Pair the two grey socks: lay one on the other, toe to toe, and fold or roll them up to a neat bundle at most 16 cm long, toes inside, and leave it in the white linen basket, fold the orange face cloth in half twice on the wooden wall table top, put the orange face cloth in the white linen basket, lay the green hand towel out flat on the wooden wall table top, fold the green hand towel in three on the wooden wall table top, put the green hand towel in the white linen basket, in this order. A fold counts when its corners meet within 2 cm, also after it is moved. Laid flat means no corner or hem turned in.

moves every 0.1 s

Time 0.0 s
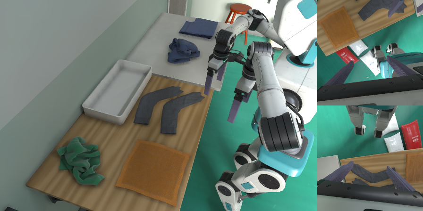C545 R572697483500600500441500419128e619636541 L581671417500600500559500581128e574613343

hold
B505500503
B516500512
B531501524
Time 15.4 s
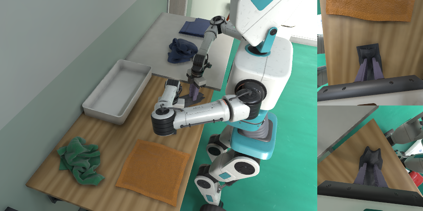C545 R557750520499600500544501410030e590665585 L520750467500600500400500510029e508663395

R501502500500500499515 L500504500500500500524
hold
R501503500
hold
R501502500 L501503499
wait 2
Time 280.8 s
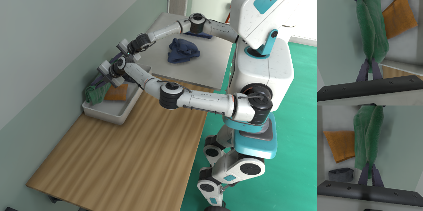C545 R439707543432570523434428523013e553649555 L422708493432569524566572477013e515654419

hold
hold
hold
hold
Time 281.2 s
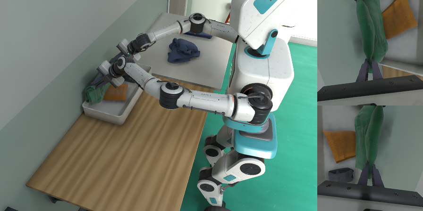C545 R439707543432570523434428523013e553649554 L421708493432569524566572478013e515654419

hold
hold
R500501500 L501501500
R502506500 L502507499
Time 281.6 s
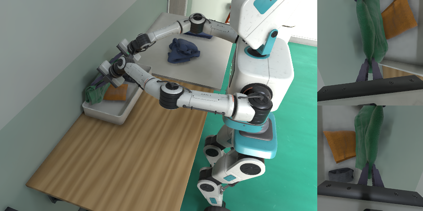C545 R439708543432570523434428523013e553649554 L422708493432569524566572477013e515654419

R504512499500500499500 L504513498499500499500
R508513497499500498500 L509513497499500498500
R512510495499500497500 L512511496499500497500
R514509495499500496500 L513509495499500496500
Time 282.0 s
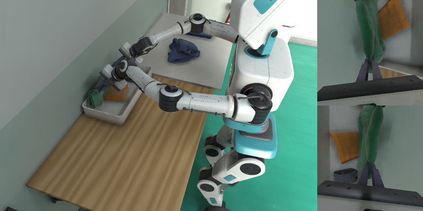C545 R443713541434572523432431523013e554650556 L426713492434572523568570477013e514656417

R513509495498500496500 L513510495498500495500
R512510496498500495500 L512511495498500494500
R511511496498500494500 L512512496498500494500
R511511495498500495500 L511513496498500495500
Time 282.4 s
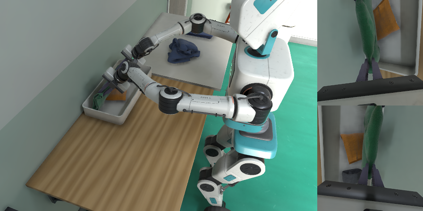C545 R448717539440577521427437525013e555650558 L431718490440577521573563475013e514656415

R510510496498500495500 L510512496498500495500
R506506498 L506507497
hold
hold
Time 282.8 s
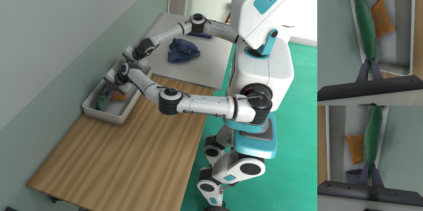C545 R450720539443580520425440526012e555651558 L433721489443580520575561474013e514657414

hold
hold
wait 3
R504504499499500498500 L505505499499500498500
R509508497499500496500 L509511497498500496500
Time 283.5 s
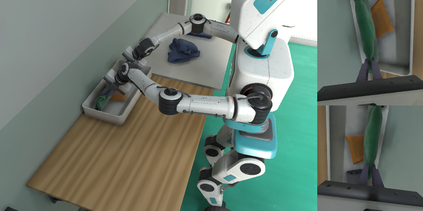C545 R451720538444580519424441526012e555651558 L434722489444580520576560474013e514657414

R511510496499500495500 L510514496498500495490
R510511497498500495500 L510514496498499494500
R509511497498500494500 L509513496498499494500
R509511497498500494500 L509513497498500494500
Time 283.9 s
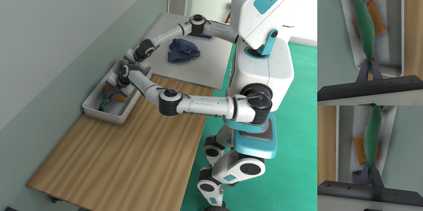C545 R455725537450585517420447528012e555652558 L438728487450585517581552473012e514659415

R509511496498500494500 L508514497498500494500
R508511497498500494500 L509515497498500494494
R508511498497500494500 L509514497497500493494
R508510497497500494500 L508513497498500494494
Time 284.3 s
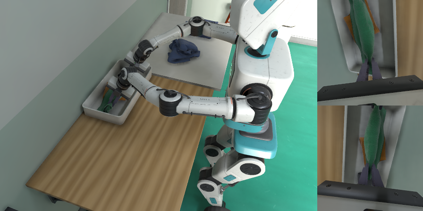C545 R459730536458590514415456529012e554654557 L442734486459590514585544471011e515662417

R504506499499500496500 L505508498499500496500
R501502499
hold
hold
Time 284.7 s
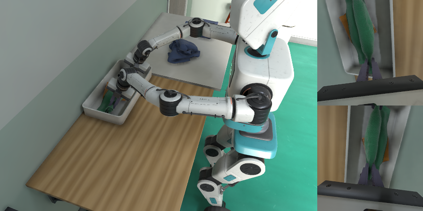C545 R460731535462591514414459530012e554655556 L443736486462591514587541471011e515663418

hold
hold
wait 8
R501501500498500494500 L501502499498500496500
R503502499495500488500 L503504499497500493500
